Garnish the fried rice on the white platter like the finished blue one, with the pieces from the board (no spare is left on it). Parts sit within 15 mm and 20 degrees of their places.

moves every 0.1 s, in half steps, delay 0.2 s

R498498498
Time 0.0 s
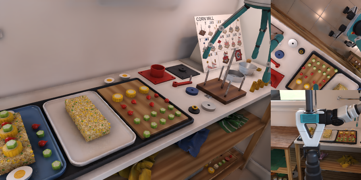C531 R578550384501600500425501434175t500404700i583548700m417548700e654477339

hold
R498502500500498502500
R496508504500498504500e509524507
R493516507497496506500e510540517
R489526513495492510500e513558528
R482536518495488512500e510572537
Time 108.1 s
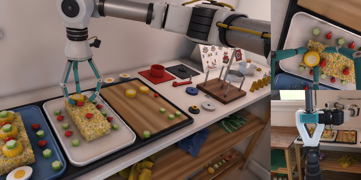C531 R462597397500600500545500411053t500467699i528516699m471517699e550527391

R558458538
R590478560
R613492574
R622504581
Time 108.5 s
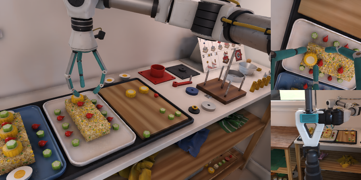C531 R467591400500600500545500410053t500467699i528516699m471516699e553524392

R626512584
R624522583
R620530581
R605534569
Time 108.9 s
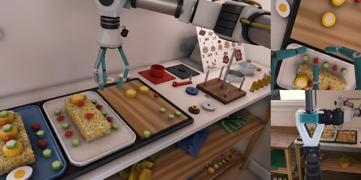C531 R488592415500600500545500411053t500467699i528516699m471516699e575525395

R585534555
R553524532
R527510515
hold
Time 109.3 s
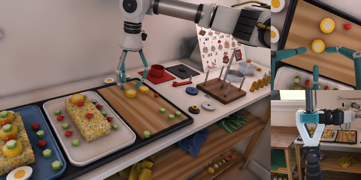C531 R502597424500600500545500411053t500467699i528516699m471516699e585526395

hold
R500498498
hold
R498510498t500501500i498499500m502499500
R498534498t500504499i494497499m506497499e502508498
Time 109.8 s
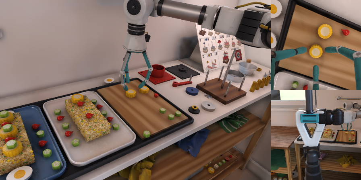C531 R504598426500600500545500411053t500467699i528516699m471516699e587527394

R500548496t500501500i499499500m501499500
R500548498t500504499i495497499m505497499
R500532498t500500501i502501501m498501501
hold
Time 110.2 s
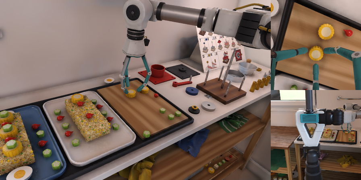C531 R504603426500600500545500411046t500469699i525515699m475514699e587528394

Rt500498501
hold
hold
Rt500503500i497498500m503498500
Rt500506500i495497500m505497500
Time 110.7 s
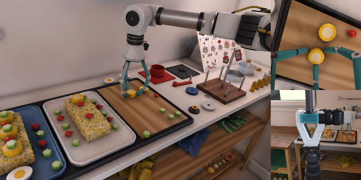C531 R504607426500600500545500411048t500469700i526515700m473515700e587529394

hold
Rt500506500i495497500m505497500
Rt500506500i495497500m505497500
Rt500501499i498499499m502499499
Rt500504498i493496497m507497497
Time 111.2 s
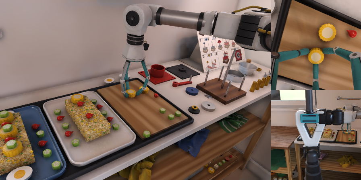C531 R504607426500600500545500411037t500476700i522513700m478512700e587529394

hold
R500492496m506497498
R500464496i494497499
R499432494500502500500
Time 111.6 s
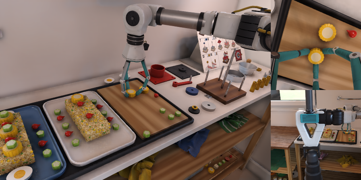C531 R504607426500600500545500411036t500476699i521512699m478512699e587529394

R490406477500508500500
R479398452500518500500
R463408416500526500500
R448422382500532500500
